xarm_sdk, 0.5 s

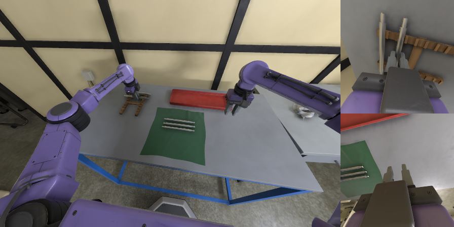R 552 -233 111, 0 0 -100, -2 -100 0, 26. L 701 326 25, 20 0 -98, -98 2 -20, 13. Base. Head 8 48. Camera 129 11 529, 66 9 -74, 14 -99 0
right.set_servo_cartesian([551.6, -233.2, 111.3, -179.9, 0.1, -1.0])
right.set_gripper_position(235)
left.set_servo_cartesian([701.4, 325.9, 25.1, -168.2, 0.0, -91.3])
left.set_gripper_position(121)
base.move(0.0, 0.0, 0.0)
head.move(7.9, 48.0)

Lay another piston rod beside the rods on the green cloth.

right.set_servo_cartesian([551.5, -233.4, 111.4, -179.9, 0.1, -1.0])
left.set_servo_cartesian([679.1, 274.0, 68.4, -170.2, 0.2, -91.2])
left.set_gripper_position(57)
head.move(7.9, 47.9)
